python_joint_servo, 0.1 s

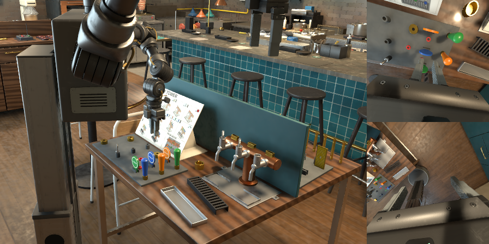R joints -21 147 45 103 -83 51 140, 436 -340 690, 0 0 -100, 0 -100 0, 110. L joints 74 70 -124 134 -54 -36 -8, 245 396 182, 0 0 -100, 47 -88 0, 22. Torso joints 936. Base. Camera 140 -1113 817, 14 92 -36, 99 -15 2
right.servo_j([-0.371, 2.558, 0.784, 1.797, -1.456, 0.899, 2.435])
right.gripper.move(0.110)
left.servo_j([1.288, 1.222, -2.159, 2.334, -0.939, -0.631, -0.148])
left.gripper.move(0.022)
torso.move(0.936)
base.move(0.000, 0.000, 0.000)

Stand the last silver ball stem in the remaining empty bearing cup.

right.servo_j([-0.370, 2.558, 0.784, 1.798, -1.456, 0.898, 2.436])
left.servo_j([1.140, 1.435, -2.179, 2.326, -0.711, -0.683, -0.492])
base.move(0.000, 0.000, -0.001)
